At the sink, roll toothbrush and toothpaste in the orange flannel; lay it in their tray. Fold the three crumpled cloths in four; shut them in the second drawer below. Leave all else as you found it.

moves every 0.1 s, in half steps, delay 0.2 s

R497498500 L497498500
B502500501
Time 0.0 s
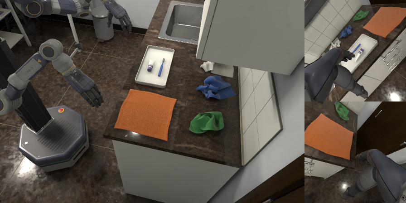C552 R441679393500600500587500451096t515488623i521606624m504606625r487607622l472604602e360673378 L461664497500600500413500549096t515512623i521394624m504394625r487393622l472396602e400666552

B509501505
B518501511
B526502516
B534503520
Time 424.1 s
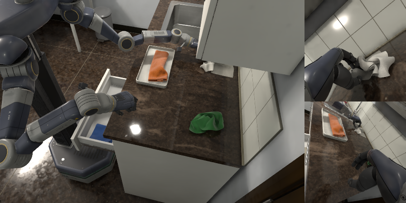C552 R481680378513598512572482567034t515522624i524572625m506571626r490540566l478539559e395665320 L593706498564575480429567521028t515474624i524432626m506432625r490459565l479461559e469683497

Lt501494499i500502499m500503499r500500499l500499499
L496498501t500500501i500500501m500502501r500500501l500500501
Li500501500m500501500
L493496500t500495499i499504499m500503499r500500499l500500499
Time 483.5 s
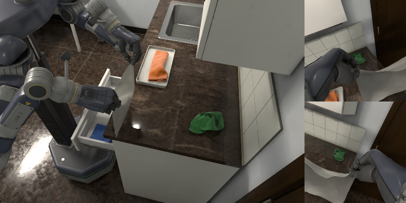C552 R475643358532589533594474480000t516543626i525551626m505548626r490543556l478542551e384658317 L487643409515589457405526520000t516456622i523446624m506448623r490457556l478458551e473671471

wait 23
R499504506 L498504507
R499508506 L500508510
R502510506 L504512515
R503514508 L505514516
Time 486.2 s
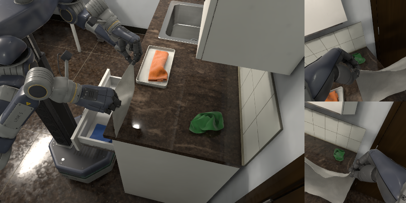C552 R476644358532589533594474480000t516543626i525551626m505548626r490543556l478542551e384658317 L487643410515589457405526520000t516456622i523446624m506448623r490457556l478458551e473672472

R503516508 L505516516
R503518508 L504518515
R504518505 L504520512
R505520504 L507520510e493518523
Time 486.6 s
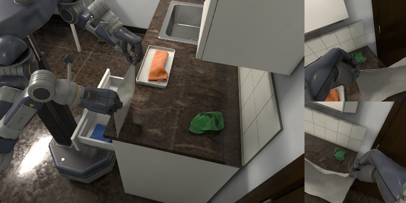C552 R477647359532589533594474480000t516543626i525551626m505548626r490543556l478542551e384661318 L488647412515589457405526520000t516456622i523446624m506448623r490457556l478458551e471675475

R508520501 L511520504
R514520499 L514520502
R523520497499500498500 L522522499499500498500
R528520497e512510503 L529522495499500496500
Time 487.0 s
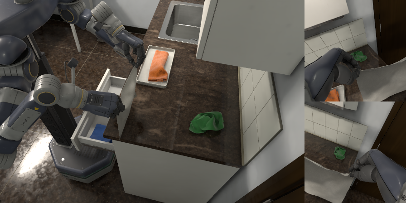C552 R478652359532589534594474480000t516543626i525551626m505548626r490543556l478542551e384664319 L490651414515589457405526520000t516456622i523446624m506448623r490457556l478458551e470680479

R532522496499500498500e512510503 L535522496
R536524495499500496500e515514506 L536524498
R538524496 L536526495498500497500
R536524495499500496500 L536526495
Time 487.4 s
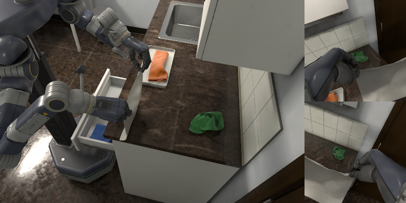C552 R485657358532589533594473480000t516543626i525551626m505548626r490543556l478542551e386667320 L497656413517589457406527520000t516456622i523446624m506448623r490457556l478458551e467684483

R534526495 L534528495499500496500
R532530496 L532528496
R532532496498500497500 L532530496499498496500
R534532495 L535532496
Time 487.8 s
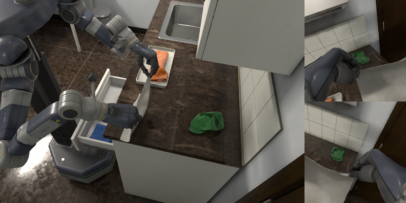C552 R493663356534588533594471480000t516542626i525551626m505548626r490543556l478542551e390671322 L505663411518588456407529520000t516456622i523446624m506448623r490457556l478458551e464688486

R534532495499502496500 L535534496499500496500
R534532495499502496500e509514508 L534534495
R532534496499500496500 L532534496498500497500
R532532496499500496500 L532532496498500494500
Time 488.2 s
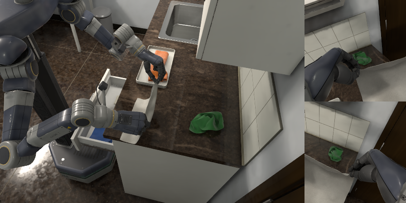C552 R500669355536588533593469481000t516542626i525551626m505548626r490543556l478542551e393675324 L512669409521587456407531519000t516456622i523446624m506448623r490457556l478458551e460692488

R532532496498500494500 L532532496498500494500
R532534493498500494500 L532534496498500494500e493508510
R532536496498500494500 L532536496498500494500
R532536496498502491500 L532536496498500494500
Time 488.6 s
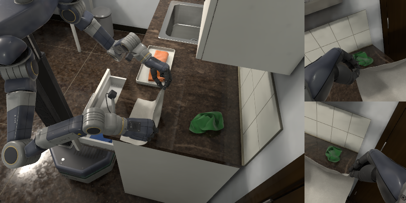C552 R509678353539586532592465481000t516542626i525551626m505548626r490543556l478542551e396678327 L521678408523586455408535519000t516456622i523446624m506448623r490457556l478458551e457694489

R531532494498502491500 L529534495498500494500
R528530497498500494500 L528530497498498494500
R520524497499500496500 L522522499498498494500
R513516500499500496500 L514516499498500494500
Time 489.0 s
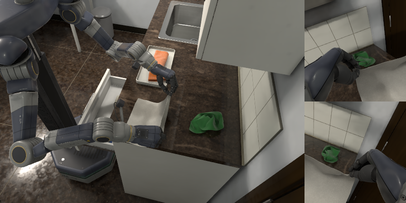C552 R517686351544584531590460481000t516542626i525551626m505548626r490543556l478542551e398682330 L528686406527585454410539519000t516456622i523446624m506448623r490457556l478458551e455696491

R506506501 L506508501
hold
L497498502
hold
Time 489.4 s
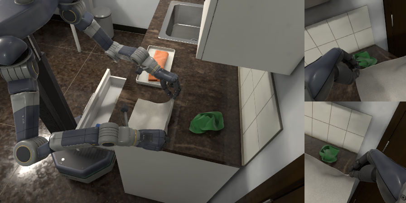C552 R521690350546583531589458481000t516542626i525551626m505548626r490543556l478542551e400684332 L532690405530583454411542518000t516456622i523446624m506448623r490457556l478458551e454697491

hold
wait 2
R500496503
hold
hold
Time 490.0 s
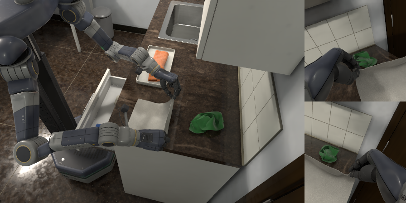C552 R521690350546583530589458481000t516542626i525551626m505548626r490543556l478542551e400684332 L532690405530583454411542518000t516456622i523446624m506448623r490457556l478458551e454697491

R497498502
hold
R492500503499500498500e493498498 L492500503
R482500506499500496500 L484500505500500497500
R472500509498500494500 L474500509500500493500
R464502512498500494500 L466502511498500491500
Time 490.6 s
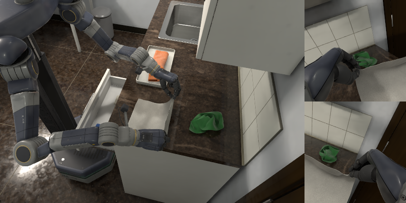C552 R520690351546583530589457481000t516542626i525551626m505548626r490543556l478542551e399684331 L532690405530583454411542518000t516456622i523446624m506448623r490457556l478458551e453698491

R459504512498500491500 L461504512498500491500
R457504513498500491500 L460506513497500492500
R457508513498500491500 L461508512497500492500
R460512513500498493500 L461512512498500491500
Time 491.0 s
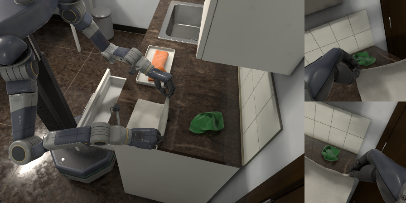C552 R513691352551581529586452481000t516542626i525551626m505548626r490543556l478542551e391689335 L525691407535581453414548518000t516456622i523446624m506448623r490457556l478458551e446702493

R461516512500498493500e458520527 L461516512500500493500
R461520512497500492500e454520532 L461520512500500493500
R460522513497500492500 L461524512498500491500
R460524513498500494500 L461524512497500492500
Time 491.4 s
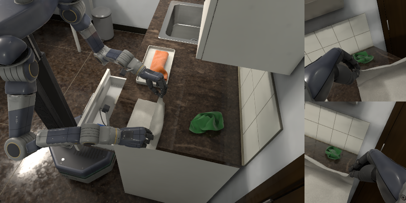C552 R504694355556578529583447482000t516542626i525551626m505548626r490543556l478542551e381695342 L517693409540578452417553517000t516456622i523446624m506448623r490457556l478458551e435707494

R464522512499500496500 L463522511498500494500
R466522511499498496500 L464522510499500496500
R467522510499498496500 L469524509499500496500
R470520510499500496500e460496513 L470524510499500496500
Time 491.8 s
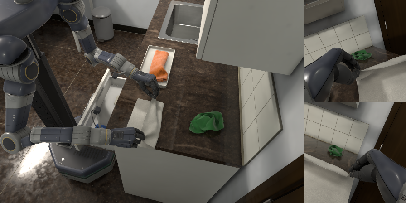C552 R496699357560575527580443483000t516542626i525551626m505548626r490543556l478542551e371700352 L509698412544575451420558516000t516456622i523446624m506448623r490457556l478458551e420711495

R472520509499500496500e455472477 L472522509499500496500
R472520509499500496500e455444441 L473520508499500496500
R474518509e463436432 L475518507499500496500
R477516510500498497500e477438440 L478516507499500496500
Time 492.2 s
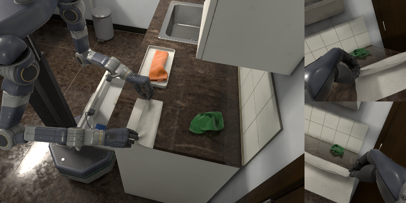C552 R490703359563573527578439483000t516542626i525551626m505548626r490543556l478542551e362698353 L503704413547573450422560516000t516456622i523446624m506448623r490457556l478458551e407712495

R480514513499498496500e487430434 L479516509
R480512510499500496500e504410419 L480516507499500498500
R482510503e514416429 L483512508499500496500
R488510497499502498500e511452462 L488508507
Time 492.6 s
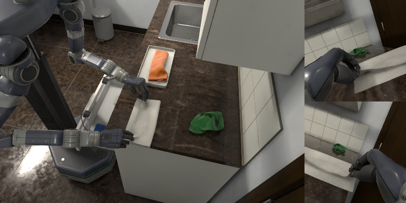C552 R485707360565571527576437484000t516542626i525551626m505548626r490543556l478542551e356683339 L498707414549572450424563516000t516456622i523446624m506448623r490457556l478458551e397711494

R492504503499500498500e505482486 L492506503
Re500496497
hold
hold
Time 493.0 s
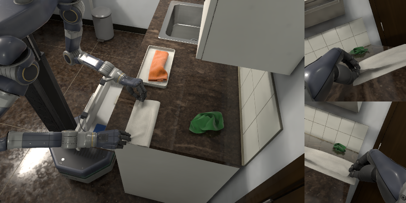C552 R482710361566570527575436484000t516542626i525551626m505548626r490543556l478542551e357671329 L495710415550571450425564516000t516456622i523446624m506448623r490457556l478458551e392710494

hold
R494492505e497494500 L494492505
R489486506e493488498 L488486507
R486486505e494484495 L483486508
R486488505e494482492 L483488508
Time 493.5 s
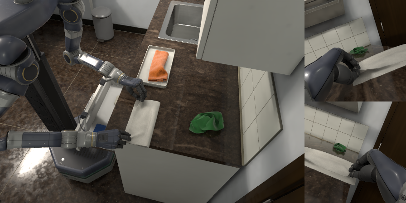C552 R482709361566571527575436484000t516542626i525551626m505548626r490543556l478542551e357671329 L495709415550571450425564516000t516456622i523446624m506448623r490457556l478458551e391710494

R488494507499500498500e500480490 L485496507499500498500
R489502506e504482489 L486502505
R489508506499500496500e507482490 L489508506499500496500e474492492
R491510504e508486491 L489510506
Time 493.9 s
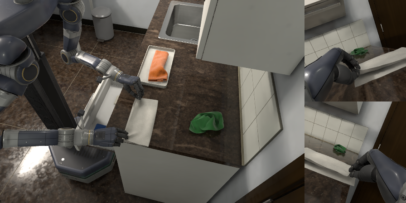C552 R480707362566570526575436484000t516542626i525551626m505548626r490543556l478542551e356667327 L492707416550571450425564516000t516456622i523446624m506448623r490457556l478458551e387709494

R492508503499500496500e507490492 L489510506499500496500
R494508505 L494508505
L495504504
hold
